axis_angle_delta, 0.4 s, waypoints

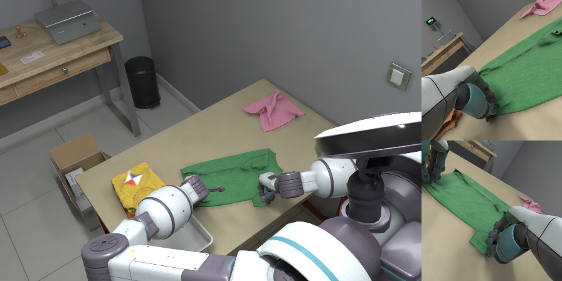R 497 -193 27, 3 -1 -100, 93 -36 3, 0, tips 22 52 151, 31 68 154, 6 65 152. L 677 22 26, 1 -2 -100, -92 40 -2, 0, tips 21 -50 154, 30 -69 156, 5 -64 155. Base. Camera -140 536 1307, 57 -42 -70, -63 -77 -5

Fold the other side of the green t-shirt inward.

right position: 0.8 -0.3 3.3; rotation: 0.43 0.85 -0.29 1.7; gripper: 0.0; thumb: 0.3 1.9 -0.8; index: -0.1 -1.5 -0.6; middle: 0.0 -0.4 -0.2
left position: 0.3 -0.1 1.2; rotation: 0.41 0.91 0.00 3.3; thumb: 0.3 -3.0 -1.3; index: -0.1 2.1 -0.9; middle: 0.1 0.9 -0.5
base: 0.0 0.0 0.0
